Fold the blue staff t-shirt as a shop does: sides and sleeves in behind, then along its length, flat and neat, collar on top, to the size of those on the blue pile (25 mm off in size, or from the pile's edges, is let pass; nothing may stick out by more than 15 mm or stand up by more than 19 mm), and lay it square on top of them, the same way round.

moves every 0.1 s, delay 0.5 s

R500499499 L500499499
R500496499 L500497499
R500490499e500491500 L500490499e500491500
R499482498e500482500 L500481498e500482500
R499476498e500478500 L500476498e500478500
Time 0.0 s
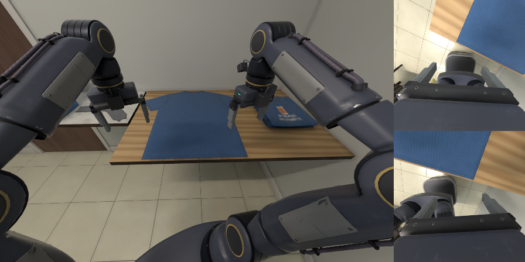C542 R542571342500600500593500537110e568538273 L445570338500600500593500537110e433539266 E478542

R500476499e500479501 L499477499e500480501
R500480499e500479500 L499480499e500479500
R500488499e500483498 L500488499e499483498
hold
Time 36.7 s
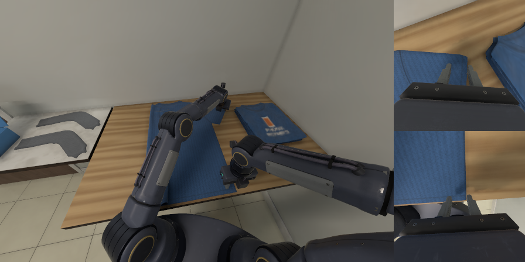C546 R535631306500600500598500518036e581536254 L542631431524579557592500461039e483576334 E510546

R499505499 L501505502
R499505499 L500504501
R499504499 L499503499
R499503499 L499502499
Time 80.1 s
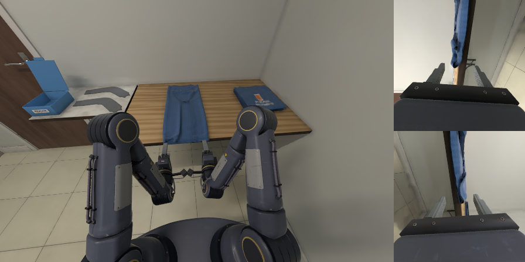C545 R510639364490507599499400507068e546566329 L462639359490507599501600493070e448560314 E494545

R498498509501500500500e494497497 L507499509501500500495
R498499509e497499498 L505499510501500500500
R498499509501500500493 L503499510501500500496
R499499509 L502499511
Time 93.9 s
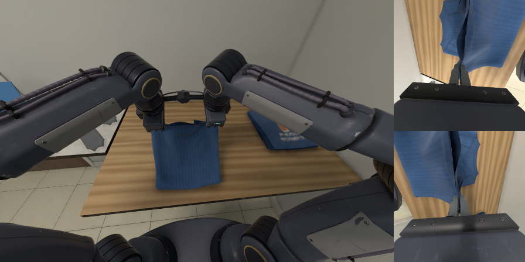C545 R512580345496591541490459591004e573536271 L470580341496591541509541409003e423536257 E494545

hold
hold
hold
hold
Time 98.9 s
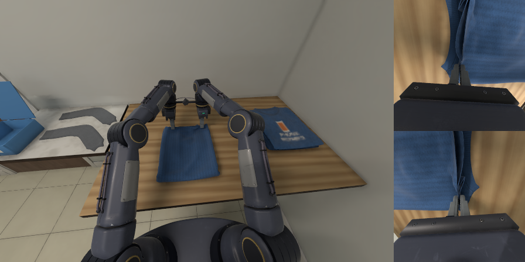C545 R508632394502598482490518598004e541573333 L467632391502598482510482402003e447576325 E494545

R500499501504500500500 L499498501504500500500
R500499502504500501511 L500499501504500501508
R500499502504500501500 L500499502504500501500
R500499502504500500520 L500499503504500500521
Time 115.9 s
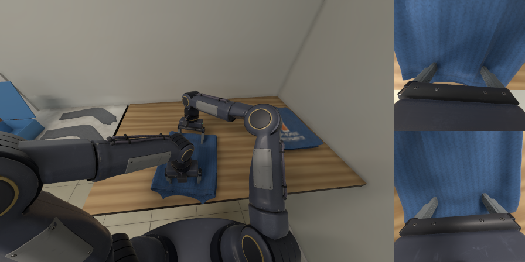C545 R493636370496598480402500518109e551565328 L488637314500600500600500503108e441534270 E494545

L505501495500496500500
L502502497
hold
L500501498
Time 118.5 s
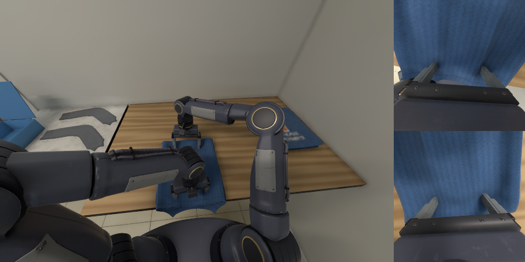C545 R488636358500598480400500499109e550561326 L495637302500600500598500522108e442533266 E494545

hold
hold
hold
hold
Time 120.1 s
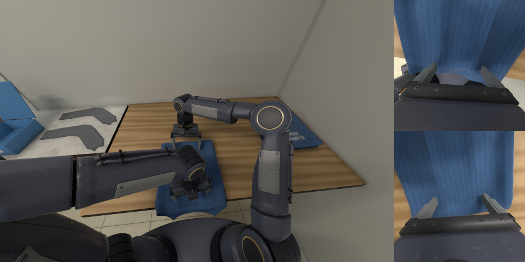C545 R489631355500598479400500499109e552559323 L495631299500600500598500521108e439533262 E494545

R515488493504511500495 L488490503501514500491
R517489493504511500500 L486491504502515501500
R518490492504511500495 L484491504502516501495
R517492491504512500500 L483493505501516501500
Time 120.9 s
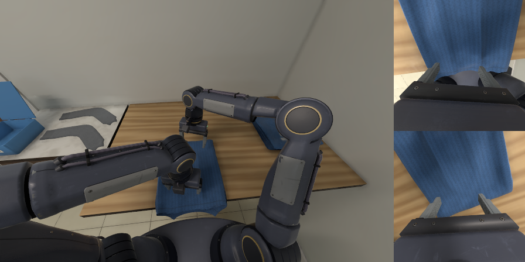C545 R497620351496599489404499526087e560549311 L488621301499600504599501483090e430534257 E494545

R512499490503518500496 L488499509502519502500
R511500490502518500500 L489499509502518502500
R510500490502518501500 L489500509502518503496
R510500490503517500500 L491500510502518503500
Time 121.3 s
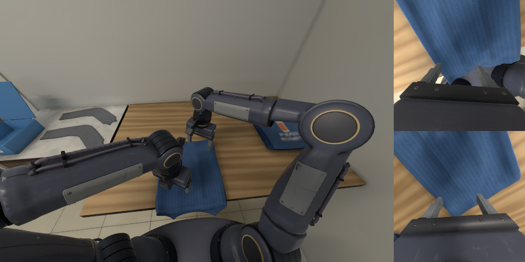C545 R504618347494600496411496545084e566544302 L481619304500600506591503459083e425535254 E494545

R510499490503517500496 L491500510502518503500
R509499490503517500500 L490499511502517502500
R509500490502516501500 L491499511502516502496
R508500490502515501500 L492500511501516502500
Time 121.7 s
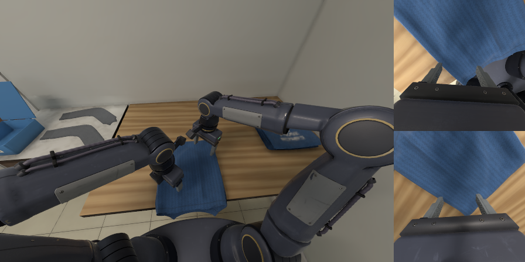C545 R508618344493600502424494565080e569541293 L476619308499600508579506438083e423536252 E494545

R508500489502515500497 L493500511501516503500
R507500490502514500500 L493499512502515502500
R506500491502514500500 L493499511502514502497
R506501491502513500500 L494499510502513502500
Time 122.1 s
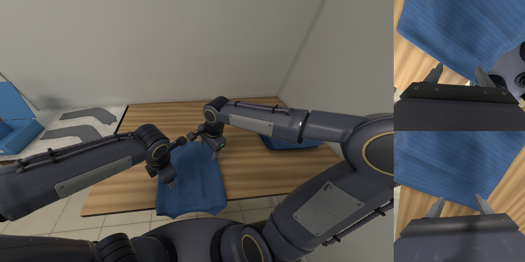C545 R513618340494599508445490583076e572538285 L471619313498599512557511418075e422536252 E494545

R505500491502511500500 L495500510501512502500
R504500492501510501500 L496500509501511501500
R503500493501509501497 L496500508501509501500
R503501493501509500500 L497499507501508501500
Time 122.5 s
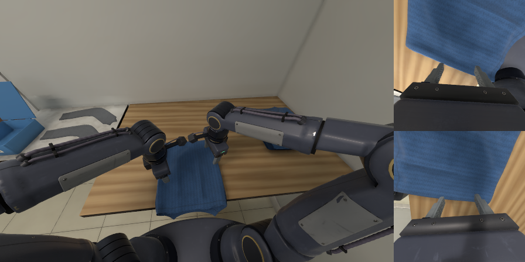C545 R516618336495599512465487593073e573537278 L468619318498599514536514408072e423536253 E494545

R503501494501508500500 L497499507501508501497
R502500496501504500500
hold
hold
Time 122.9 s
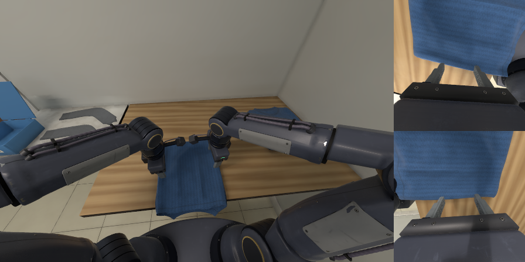C545 R518618333497599515482484597073e575537273 L466619323498599516519516403072e423535254 E494545

hold
hold
hold
B497500500
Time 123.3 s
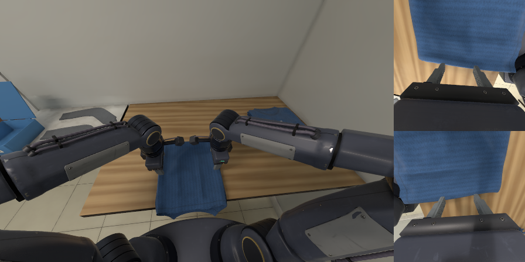C545 R519619331498598517490483598070e575537271 L465619325499599517510517402069e424535255 E494545

B490500500
B479500500
B467500500
B457499501
B448499501
B443499500
B437500500
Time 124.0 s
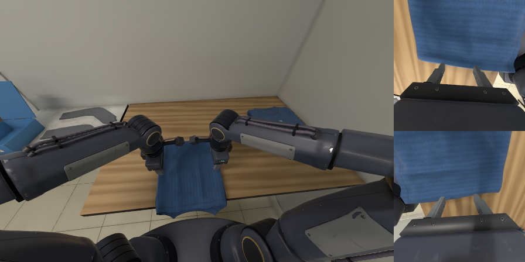C545 R519619330498599517490483598070e575537269 L465619325499599517510517402069e424535253 E494545

B435500501
B434499501
B435499501
B437499500
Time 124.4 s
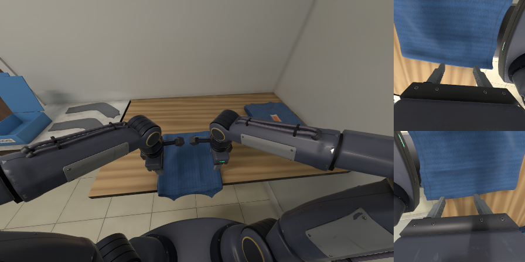C545 R519619330498599517490483598070e575537270 L465619325498599517510517402069e423535254 E494545

B443499500
L500500500 B452500501
B461500501
R499500501 B471500500
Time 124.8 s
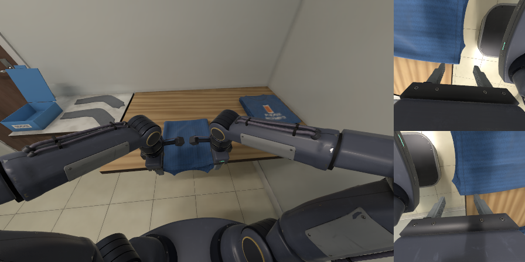C545 R519619331498598517490483598070e575537271 L465619325499599517510517402069e424535255 E494545

B482500500
hold
hold
hold
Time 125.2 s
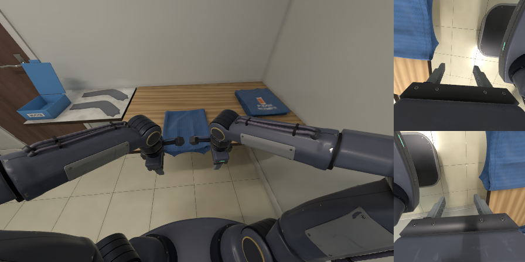C545 R519619331498598517490483598070e575537271 L465619326498599517510517402069e423535256 E494545

hold
hold
R500500502503500500500 L500500502503500500500
R499501505507500501500 L499501505507500501500
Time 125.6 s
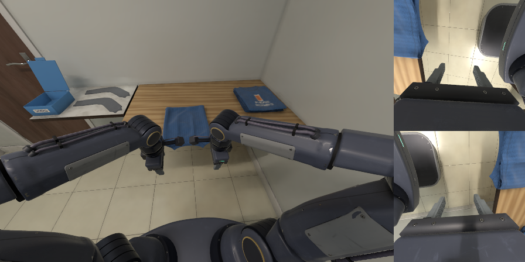C545 R519619331498598517490482598070e575537271 L465619326498598517510517402069e423535256 E494545

R499502506509500501500 L499502506509500501500
R499502506510500501500 L499502507510500501500
R498502508511500501500 L499502508511500501500
R499503509512500501500 L499503509512500501500
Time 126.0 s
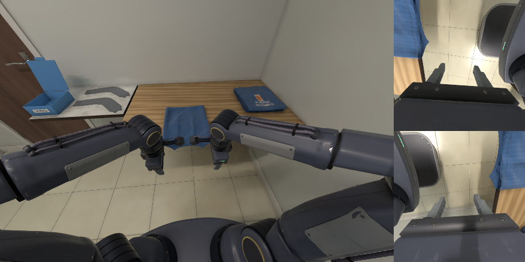C545 R519619331498599517490483598070e575537271 L465619325498599517510517402069e424535255 E494545

R499504510514500501500 L498503511514500502500
R499504511515500502500 L498503511515500502500
R498504512515500502500 L498504511515500502500
R499504512516501501500 L498505512516500502500
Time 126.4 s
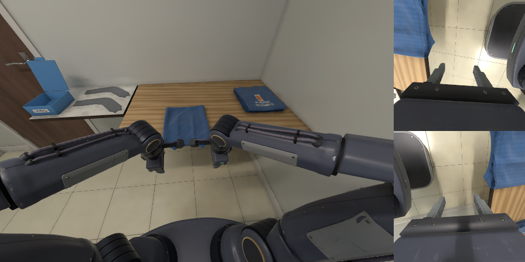C545 R519620334497596529490471595070e576537268 L465620328497596529510529405069e422536253 E494545

R499505512517501501500 L498505513517500502500
R498505512518500502500 L498505512517501502500
R499506512517500502500 L499506512517501502500
R499506512517500502503 L499506513517500502503
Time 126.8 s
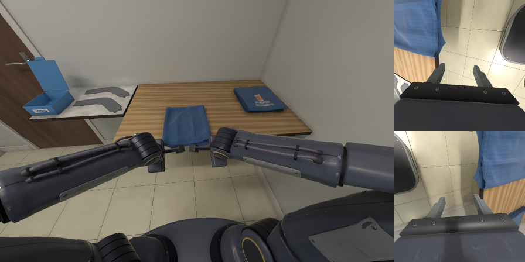C545 R518622338495588547491453588070e576537267 L464621333495588547509547412069e421536252 E494545

R499507513517500502500 L499506513517500501500
R498507513516500502500 L499507512517500501500
R498507512515500502500 L499507512516500501500
R499507511515500501500 L499507512515500501500
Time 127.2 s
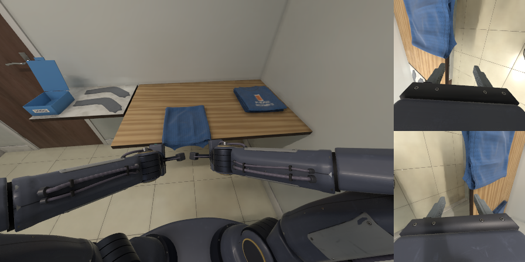C545 R517624344494574567493432573070e575537270 L463624339493574567507567426069e423535253 E494545

R499508511515500501500 L499508511515500501500
R498508511515500502500 L500508510515500501500
R498508509514500502500 L500508510514500501503
R499508508513500501503 L500508509513500501500
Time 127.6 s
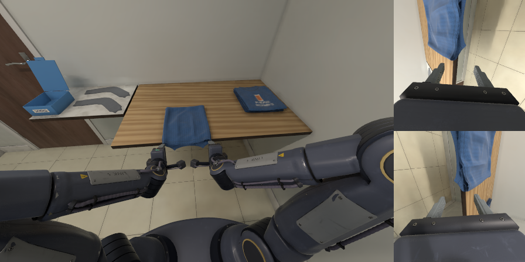C545 R517627350493555583495417555073e570537282 L463627344491555583505583445072e430534263 E494545

R499508508512500501500 L500508507512500501500e530523541
R499507507512500501500 L499508507511500501500
R499506506511500501500 L499507506510500502500
R499506505509500501500 L499506505509500501500
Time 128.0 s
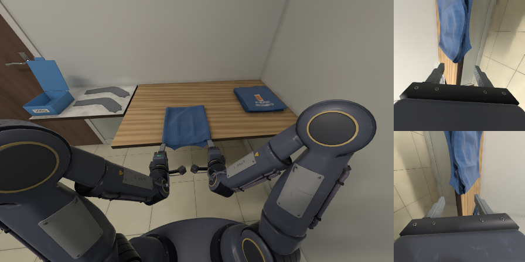C545 R517631354492538592496408538073e561543302 L462631349491538592504592462072e442538281 E494545

R500506505508500501500 L499505504509500501500
R500505504507500500500e484517514 L499504504507500501500
R500503501504500500500e488509507 L500503502
hold
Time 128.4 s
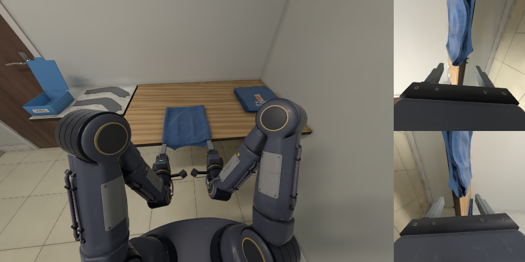C545 R516634358491520597498402520076e552555319 L462634353491520597502598480075e454547299 E494545

R500499499 L500499499501500500500
hold
hold
R499499502e498497498 L500499502
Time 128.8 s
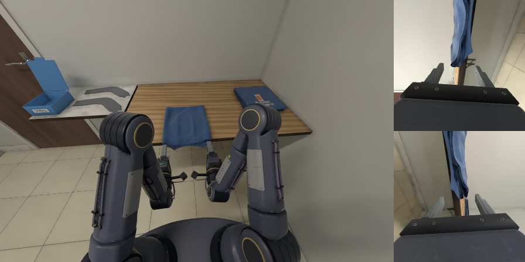C545 R516637360491508599500400508076e545564327 L462637355490507599501600493075e461557310 E494545

R499498504e495495496 L500499504
R499498507e495494495 L499499507
R499499508e496494494 L499499508
R498499509 L499498509
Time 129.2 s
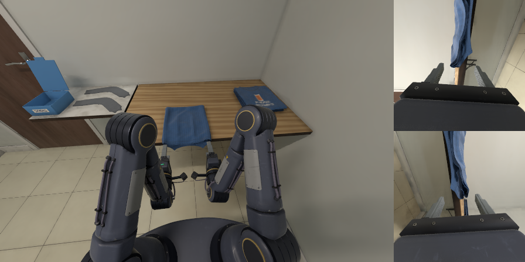C545 R516638361491505599500400505076e544565328 L462638355491505599501600495075e461558311 E494545

R498498510 L500498510
R498498511 L500499511
R498499510 L499499511
R498499510501500500500 L499498511
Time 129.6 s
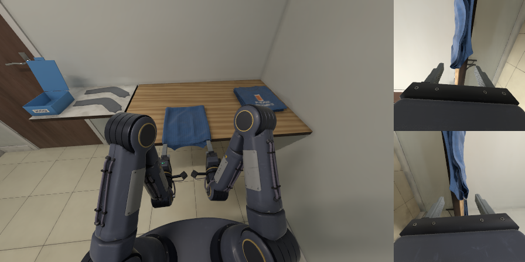C545 R515638363491505599500400505076e542563327 L462638358491505599501600495075e461558311 E494545

R499499510501500500497 L500498510501500500497
R499499508 L500499509
R498499507501500500500 L499500507
R498499506 L499499506501500500500
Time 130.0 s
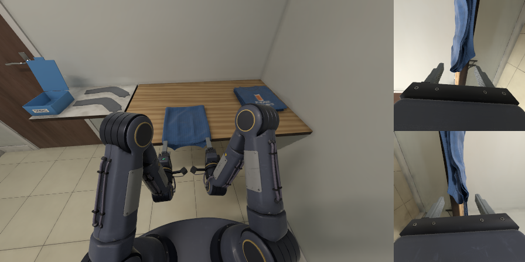C545 R515637367491505599500400505076e543561325 L462637362491505599501600495075e459557310 E494545

R499499504 L500499504501500500490
R500498502500500500489 L500499502
R500498500500500500479 L500499500500500500490
L500498499
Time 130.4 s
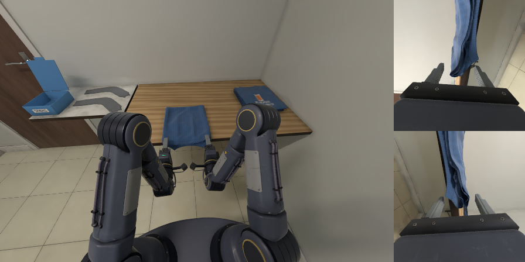C545 R514637372491504599500400504076e544561325 L462637367491504599501600496072e458557310 E494545

L500498499
R500499499
hold
R500499499500500500491 L500499499500500500491
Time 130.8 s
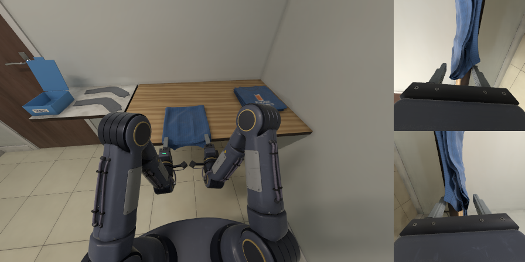C545 R513637374491504599500400504062e544561325 L461637369491503600501600497062e458557311 E494545

hold
hold
R500499499501500500490 L500499499500500500491
hold
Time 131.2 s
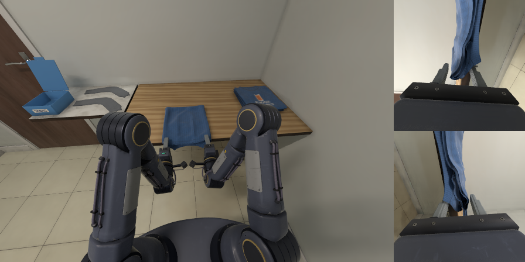C545 R513636374491504599500400504052e544561325 L461637369491503599501600497052e458557310 E494545

R500499500500500500500
hold
R500499499500500500490 L500500499500500500490
R500500499500500500490 L500500500500500500490
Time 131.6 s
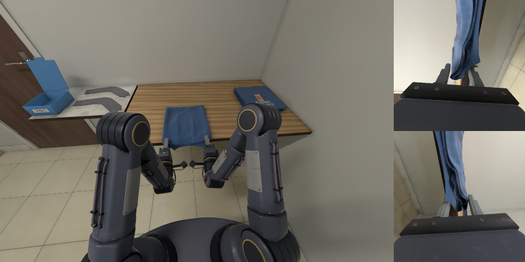C545 R513636374491504599500400504036e544561325 L461636369491504599501600496037e457557310 E494545

R500501499500500500494 L500500500500500500492
R500501499 L500501499
R500501499500500500492 L500501499500500500492
R500501499500500500492 L500501499500500500492
